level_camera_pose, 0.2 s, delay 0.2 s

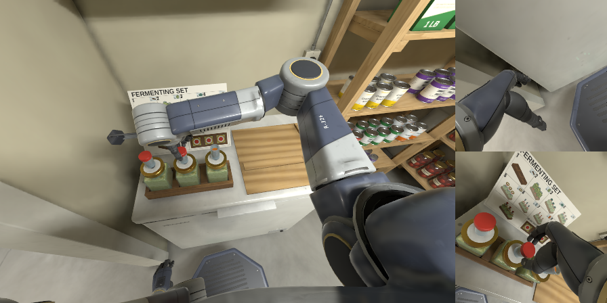R -157 414 330, 6 100 -1, -16 2 99, 42, tips 16 19 124, 24 76 126, 6 75 125, -10 43 56, -22 42 51. L -263 962 0, 0 100 0, 24 0 -97, 96, tips 15 12 123, 21 -106 124, 4 -106 125, -13 -107 122, -28 -104 102. Base. Head -14 52. Camera 1483, 0 79 62, 100 0 0
R461603333506600499484502599042t500500500i500500500m500500500r500500500l500500500 L434741250500600500524500403096t500500500i500500500m500500500r500500500l500500500 B500500500 E500500

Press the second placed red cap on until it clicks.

R461601333504600500484500599044t499498500m500501500r500497508l501498507
